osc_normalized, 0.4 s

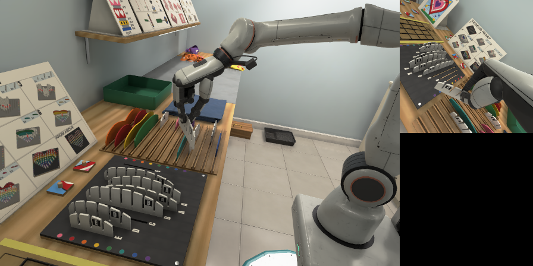R 586 -33 988, 6 2 -100, 89 46 6, 0, tips 21 56 176, 23 76 178, 9 64 89, -15 61 80, -31 60 72. Base. Camera 407 641 1302, 17 -87 -46, -96 -25 12

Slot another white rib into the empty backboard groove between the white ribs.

[0.134, 0.486, 0.001, -0.006, 0.007, 0.436, 1.00, 0.000, 0.000, 0.000, 0.000, 0.000, 0.000, 0.000, 0.000, 0.000, 0.000, 0.000, 0.000, 0.000, 0.000, 0.000, 0.000, 0.000, 0.000]
